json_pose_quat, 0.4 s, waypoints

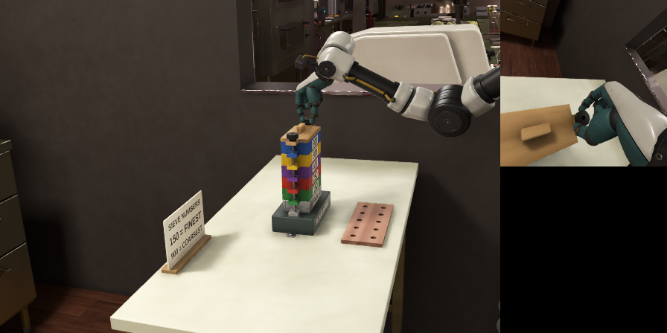R 559 -516 1021, 3 1 -100, 61 -80 1, 11, tips 15 29 124, 19 65 126, 7 45 63, -10 42 57, -22 42 51. Base. Camera 515 997 1375, 13 -94 -31, -99 -12 -5
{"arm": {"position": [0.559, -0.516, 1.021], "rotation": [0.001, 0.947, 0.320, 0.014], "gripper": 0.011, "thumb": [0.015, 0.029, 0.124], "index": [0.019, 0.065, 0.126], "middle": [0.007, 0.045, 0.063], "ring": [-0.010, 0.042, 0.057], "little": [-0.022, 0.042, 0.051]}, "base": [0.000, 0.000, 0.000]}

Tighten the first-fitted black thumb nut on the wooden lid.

{"arm": {"position": [0.557, -0.516, 1.021], "rotation": [0.000, 0.963, 0.268, 0.011], "gripper": 0.000, "thumb": [0.024, 0.054, 0.115], "index": [0.020, 0.037, 0.114], "middle": [0.007, 0.044, 0.063], "ring": [-0.010, 0.042, 0.056]}}
